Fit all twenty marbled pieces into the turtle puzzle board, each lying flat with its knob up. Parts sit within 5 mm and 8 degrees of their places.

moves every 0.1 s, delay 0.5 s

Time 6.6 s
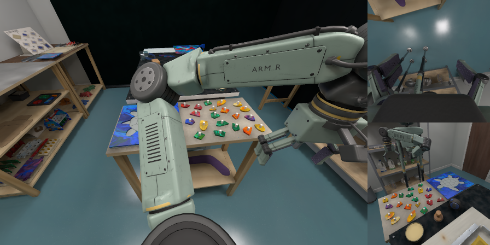C542 R566570296500600500600500491120e486538326

hold
B502498502
B508492506
B517484513
B526476519
B532471524
B536467527
B539464530
B541463531
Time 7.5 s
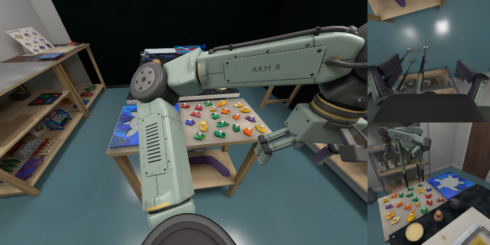C542 R566570296500600500600500491120e487538326

B542462531
B539465529
B534469526
B528474521
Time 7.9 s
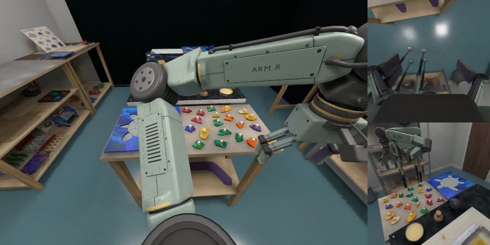C542 R566570296500600500600500491120e486538326

B520481515
B512489509
hold
hold
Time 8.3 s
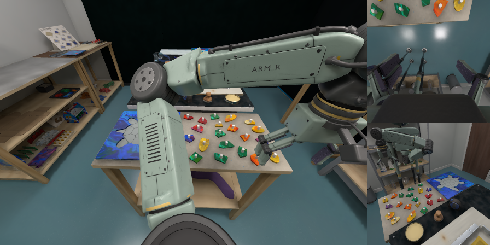C542 R566571296500600500600500491120e486538324

hold
hold
hold
R502502501500499500460
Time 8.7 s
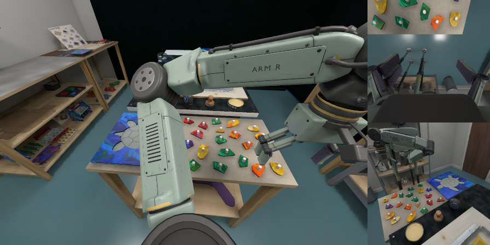C542 R566571296500600500600500491120e486538326

R505506504500498500460
R513516509500495500460
R521525515500491500460
R526532519500489500460
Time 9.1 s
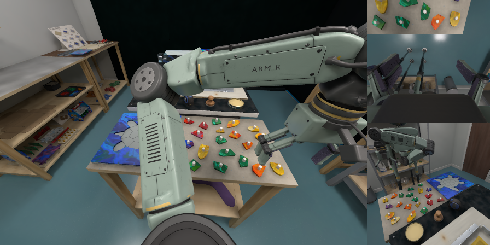C542 R566570296500600500600500491120e486538326

R530536522500488500460
R532538522500487499460
R532539523501486499460
R530536522501487499460
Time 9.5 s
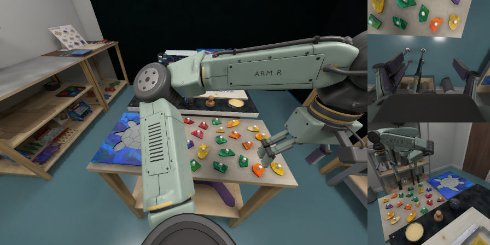C542 R572577300500600500600500499098e489539327

R529534521501487499465e522510505
R524528517501490499500e518507503
R518522513500492499500
R510512507
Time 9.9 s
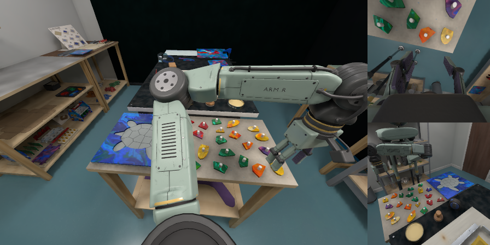C542 R585593309499600499598501517061e498544330

R505506504501498499500
R502502501501499500500
R501500500
hold
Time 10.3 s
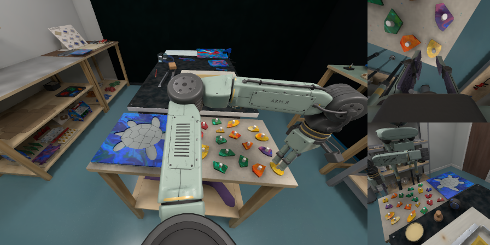C542 R595605316499600500595501532026e506548332

hold
hold
hold
hold
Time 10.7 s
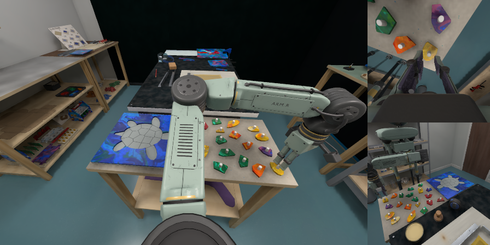C542 R596607317499600500594500534027e507549332

R500504501
R500509502
R500515502
R500518501
R500516500
R500511500500500500481
R500505500
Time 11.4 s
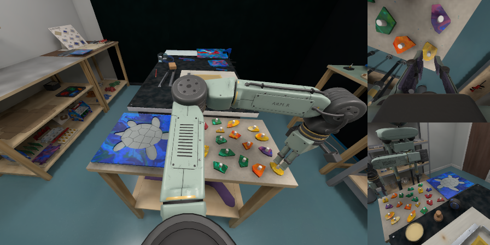C542 R596608318500600500594500534027e507549333

R500502500
hold
hold
hold
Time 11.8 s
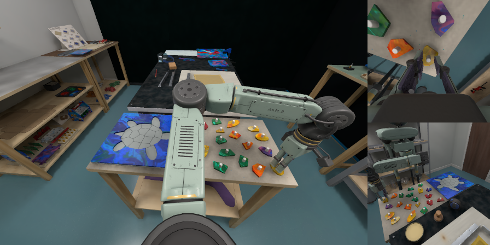C542 R596614318500600500594500534027e508553334

hold
R500500500500500500497
hold
hold
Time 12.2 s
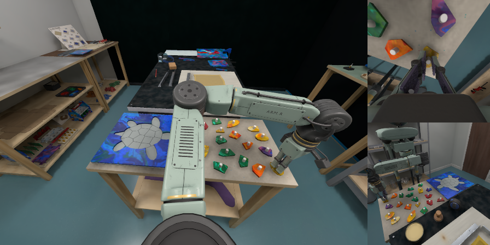C542 R596615318500600500594500534010e507553334

hold
hold
hold
R500497500
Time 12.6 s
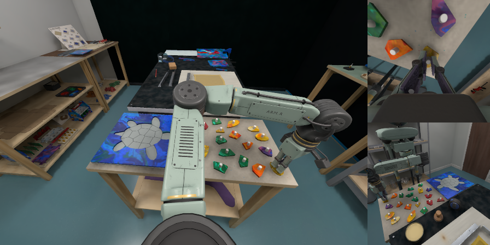C542 R596615318500600500594500534009e507553334

R499492500
R495483501e494489497
R489476502500501500500e487486496
R473477504500503500500e472490496
R456483506500505500500e455497496
R443490509500506500500e442501493
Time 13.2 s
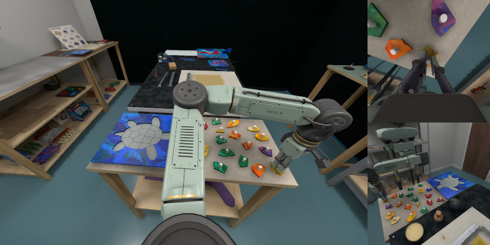C542 R596613318500600500594500534009e507553333

R436495510500506500500e434505488
R432499510499507500500e432510483
R431501511499507501500e432514478
R430501511500507501500e436517473
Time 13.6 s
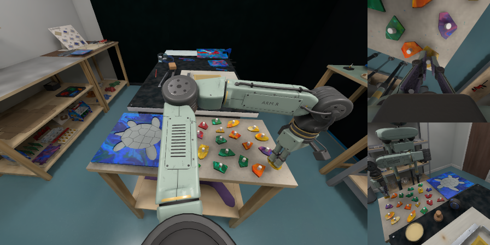C542 R585605320500600500595500531009e495549332

R431501510500507501500e437518467
R432500510500507501500e442517462
R432500511500507501500e446506453
R432500511500507501500e451502448
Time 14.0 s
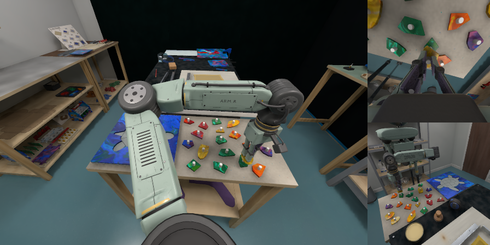C542 R553604325501600500598499520009e467552325

R433501510499506501500e458495444
R433501511499506501500e464499445
R432500511500507501500e471500446
R432500511500507501500e476500448
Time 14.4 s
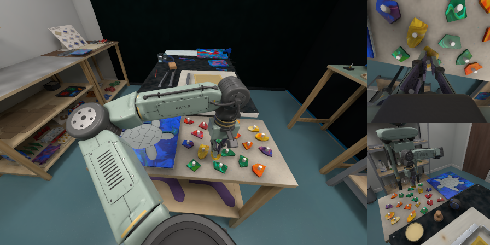C542 R528604329501600501599499511009e440559308

R430500511500507501500e481501451
R431500510500507500500e487497455
R432500510500507501500e490500462
R433500511501506501500e494504473
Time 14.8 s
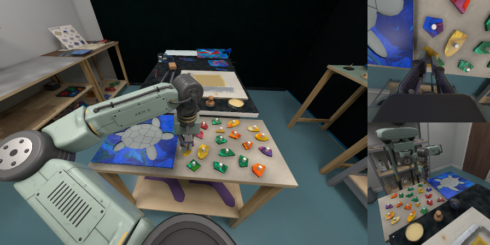C542 R499604333501600500600499501009e424559284

R432501511500506501500e497495475
R435501511500507501500e499492481
R438500510500507501500e499498489
R450501508500505501500e498505493
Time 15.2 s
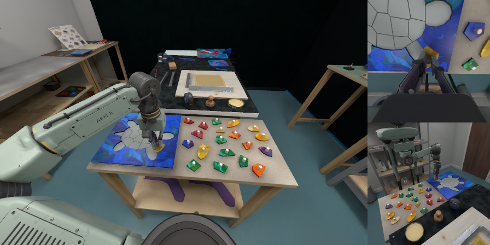C542 R466604338501600500599499490009e418559265

R463502507501503501500e499504498
R478502505501502501500
R489502503
R497502501
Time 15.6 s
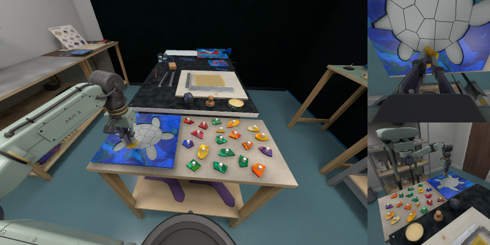C542 R441604342501600499598499481009e417558257

R500501501
hold
hold
hold
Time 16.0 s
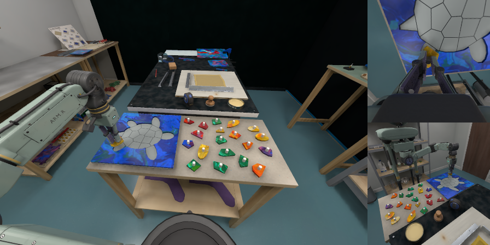C542 R430605344501600500598499478009e416560256

hold
R500500500
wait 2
R500504499
R501508498
R501511499
R500512500
R500511500
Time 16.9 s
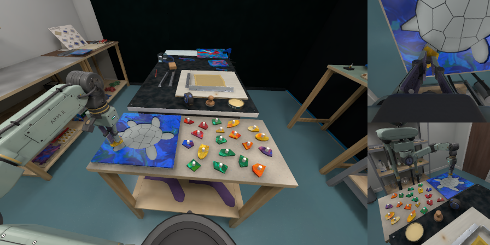C542 R430605344500600500598500478009e416560256

R500509500
R500507499
R499506499
R499503500
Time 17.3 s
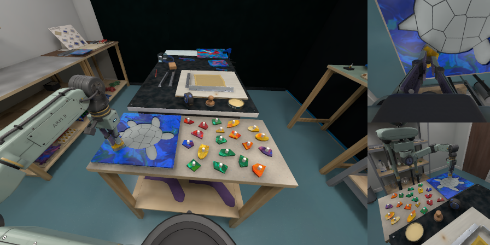C542 R430609344500600500598500478009e416562256

hold
hold
R500500500500500500511
hold
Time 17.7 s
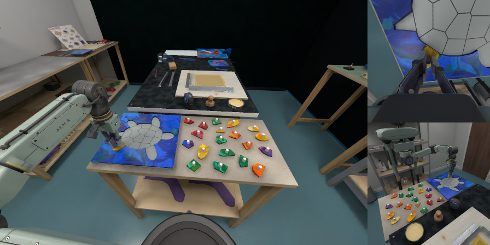C542 R430612344500600500598500478009e415564255

hold
hold
hold
hold
hold
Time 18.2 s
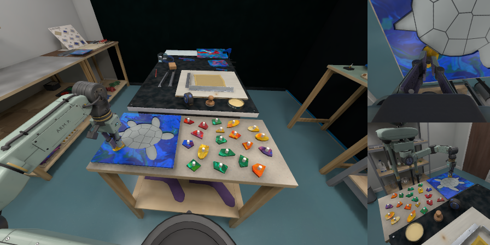C542 R430613344500600500598500478013e415564255

hold
R500499500
R500497500
R500492500
R500486500e502490501
R502485500500500500506e502489501
R507487500
R519490499
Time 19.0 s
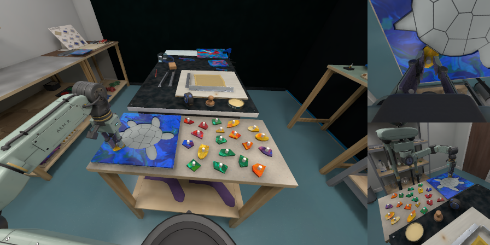C542 R430612344500600500598500478020e415564255

R536494498
R552496498e503492511
R562498498e505489517
R567499497e506489522
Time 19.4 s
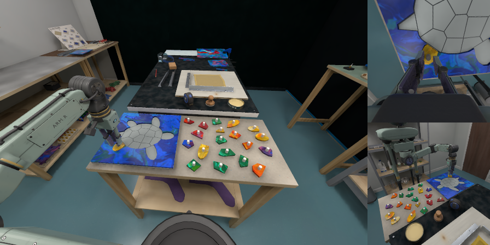C542 R431607344500600500598500478025e416561256

R570500496e508489527
R570500496e511488532
R569500497e514488537
R570500497e518488541
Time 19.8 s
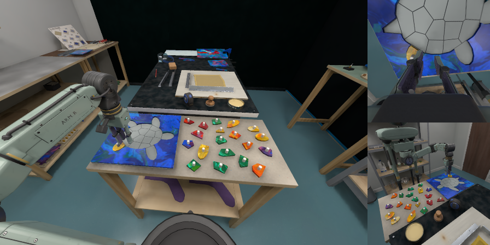C542 R448604343500600500598500478027e417558260

R570500497e522487544
R569501497e527487546
R566501498e528496548
R558502497e527508546
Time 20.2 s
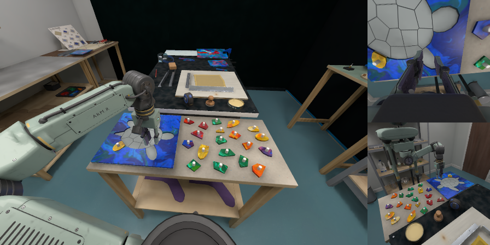C542 R481604341499600500598501478027e422552273

R546503498
R530504499
R516503500
R507503500
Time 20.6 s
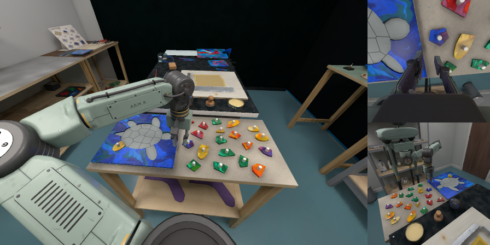C542 R506605340499600500598501478027e433547293

hold
hold
hold
hold
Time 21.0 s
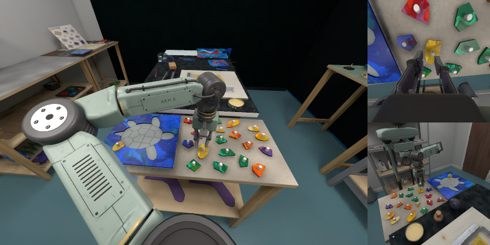C542 R524606339500600500598500478027e441548304

hold
hold
hold
R500504500
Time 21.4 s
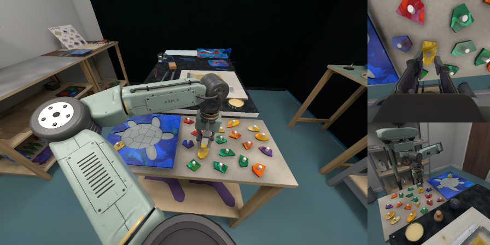C542 R525606339500600500598500478027e441549304

R500508500
R500514500
R500519500
R500517500
R501511500500500500481
R500505500
R500502500
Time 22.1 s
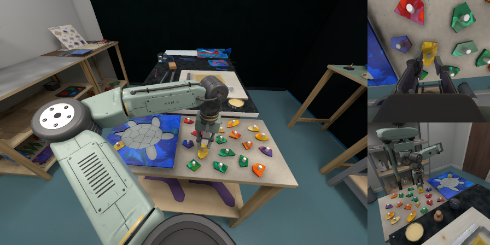C542 R525611339500600500598500478027e441550305

hold
hold
hold
hold
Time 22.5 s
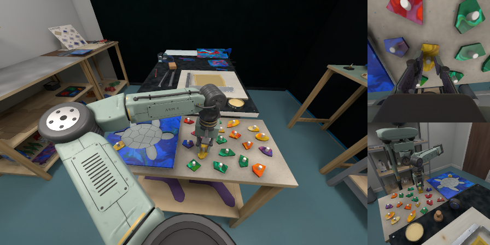C542 R525615339500600500598500478023e440553306

R500500500500500500497
hold
hold
hold
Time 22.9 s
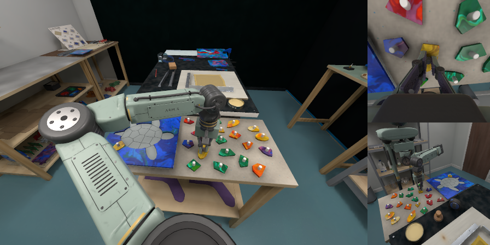C542 R525615339500600500598500478009e440553306

hold
hold
R500497500
R499492500e501493498
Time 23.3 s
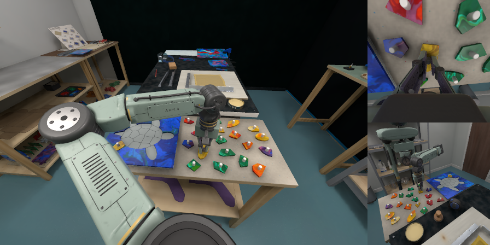C542 R525615339500600500598500478009e440553306

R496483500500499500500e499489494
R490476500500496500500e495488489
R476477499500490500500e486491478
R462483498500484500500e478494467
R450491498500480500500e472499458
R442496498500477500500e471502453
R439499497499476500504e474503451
